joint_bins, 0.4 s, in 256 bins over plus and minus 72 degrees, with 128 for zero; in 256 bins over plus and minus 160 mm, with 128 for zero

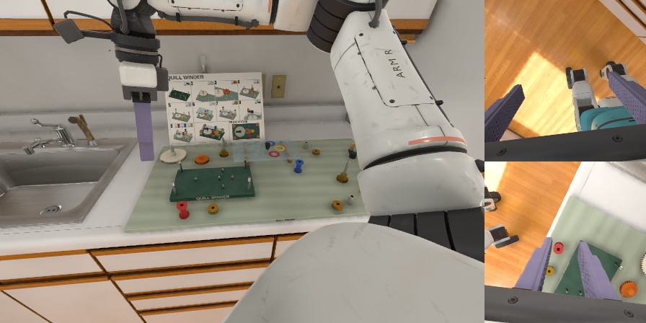R joints 137 39 -124 85 -51 84 -25, 500 -221 228, 8 15 -98, 88 -48 0, 40. L joints 142 48 -104 117 131 -97 67, 319 192 244, 0 0 -100, 0 -100 0, 128. Torso joints 381. Base. Head -51 35. Camera 125 -68 442, 51 -64 -57, -78 -62 0

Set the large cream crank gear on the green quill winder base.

116 137 128 120 118 114 138 79 128 128 128 128 128 128 128 255 128 128 128 128 128 128
